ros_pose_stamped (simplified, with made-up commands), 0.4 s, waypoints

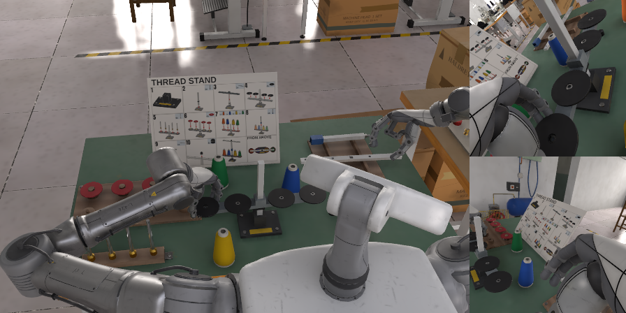R 562 -294 243, -16 45 -88, 82 56 14, 44, tips 14 21 134, 26 81 135, 7 81 136, -11 43 71. L 550 188 107, 0 1 -100, -72 69 0, 68, tips 12 -8 134, 26 -93 135, 7 -93 135, -11 -45 64. Base. Camera -358 210 1028, 76 -9 -64, -12 -99 -1
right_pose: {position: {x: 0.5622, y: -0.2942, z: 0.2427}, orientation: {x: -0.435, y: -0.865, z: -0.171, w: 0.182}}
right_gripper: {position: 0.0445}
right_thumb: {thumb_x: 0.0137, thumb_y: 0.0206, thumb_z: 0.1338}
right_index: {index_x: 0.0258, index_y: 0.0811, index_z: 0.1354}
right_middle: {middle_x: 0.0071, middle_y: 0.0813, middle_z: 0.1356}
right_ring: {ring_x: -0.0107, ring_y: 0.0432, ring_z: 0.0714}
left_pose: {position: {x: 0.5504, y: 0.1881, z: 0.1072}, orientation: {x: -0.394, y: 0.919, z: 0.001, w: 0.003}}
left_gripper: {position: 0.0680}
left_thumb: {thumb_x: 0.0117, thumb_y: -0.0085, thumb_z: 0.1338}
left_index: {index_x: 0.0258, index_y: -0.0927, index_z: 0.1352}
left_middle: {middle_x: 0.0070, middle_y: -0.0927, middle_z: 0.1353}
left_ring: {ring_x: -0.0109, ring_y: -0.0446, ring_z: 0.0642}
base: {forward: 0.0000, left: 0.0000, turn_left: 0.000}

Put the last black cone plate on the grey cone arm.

right_pose: {position: {x: 0.5623, y: -0.2942, z: 0.2427}, orientation: {x: -0.437, y: -0.864, z: -0.169, w: 0.185}}
right_gripper: {position: 0.0447}
right_thumb: {thumb_x: 0.0135, thumb_y: 0.0197, thumb_z: 0.1338}
right_ring: {ring_x: -0.0105, ring_y: 0.0440, ring_z: 0.0708}
left_pose: {position: {x: 0.5511, y: 0.1884, z: 0.1088}, orientation: {x: -0.394, y: 0.919, z: -0.005, w: -0.004}}
left_gripper: {position: 0.0533}
left_thumb: {thumb_x: 0.0117, thumb_y: -0.0145, thumb_z: 0.1338}
left_index: {index_x: 0.0254, index_y: -0.0897, index_z: 0.1352}
left_middle: {middle_x: 0.0070, middle_y: -0.0899, middle_z: 0.1353}
left_ring: {ring_x: -0.0109, ring_y: -0.0446, ring_z: 0.0641}
base: {forward: -0.0001, left: -0.0008, turn_left: 0.000}
